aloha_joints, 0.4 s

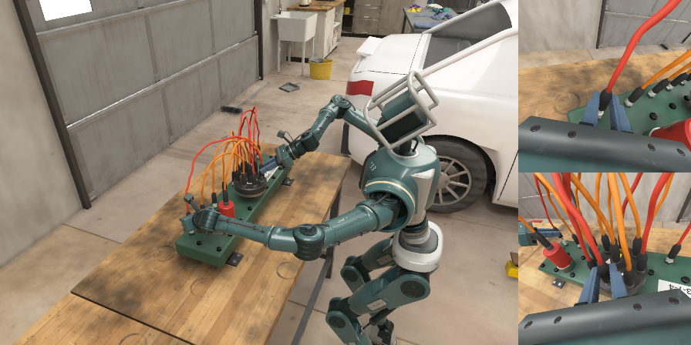R joints 113 11 -99 102 52 -58 81, 523 117 230, 75 42 -51, 49 -87 -1, 18. L joints 95 60 -96 59 135 -44 -51, 673 421 163, 73 -45 -51, -52 -85 1, 18. Torso joints 338. Base. Camera 2 1257 990, 36 -77 -53, -91 -41 -2
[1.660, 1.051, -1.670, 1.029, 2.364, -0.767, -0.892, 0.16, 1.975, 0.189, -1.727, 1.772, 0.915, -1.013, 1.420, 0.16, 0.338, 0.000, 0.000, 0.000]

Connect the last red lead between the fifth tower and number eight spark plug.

[1.651, 1.047, -1.666, 1.022, 2.368, -0.764, -0.898, 0.00, 1.969, 0.188, -1.730, 1.770, 0.907, -1.011, 1.421, 0.00, 0.338, 0.000, 0.000, 0.000]
